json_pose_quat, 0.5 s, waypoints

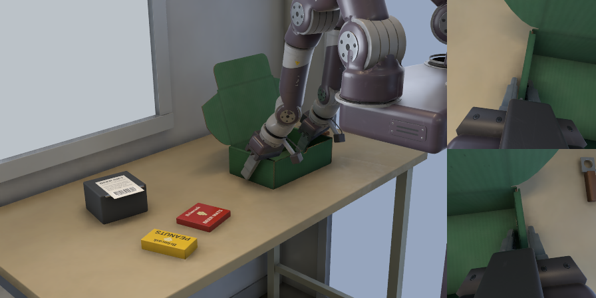R 462 -145 808, 50 -14 -85, -1 -99 16, 29. L 456 105 807, 49 11 -86, -1 -99 -13, 20. Base. Camera -543 1196 1426, 67 -66 -35, -71 -70 -3
{"right": {"position": [0.462, -0.145, 0.808], "rotation": [0.076, 0.963, 0.017, 0.260], "gripper": 0.029}, "left": {"position": [0.456, 0.105, 0.807], "rotation": [0.062, -0.965, 0.022, -0.253], "gripper": 0.020}, "base": [0.000, 0.000, 0.000]}

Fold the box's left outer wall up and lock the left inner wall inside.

{"right": {"position": [0.461, -0.146, 0.803], "rotation": [0.077, 0.960, 0.016, 0.267]}, "left": {"position": [0.455, 0.106, 0.800], "rotation": [0.074, -0.963, 0.025, -0.258], "gripper": 0.029}}
